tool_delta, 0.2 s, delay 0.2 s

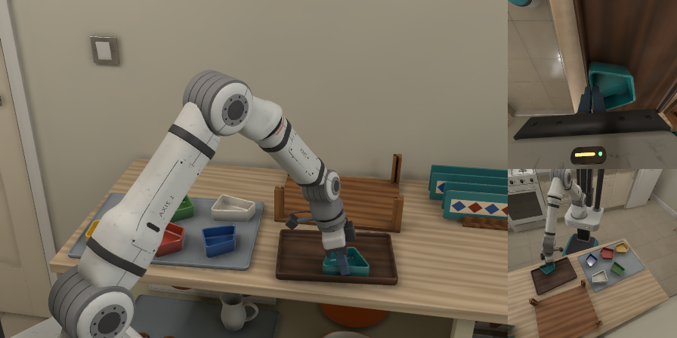R 198 849 1151, 28 96 -2, 10 0 100, 4. Camera 888, -1 46 89, 100 1 0

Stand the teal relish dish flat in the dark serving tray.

R501499502501501501518
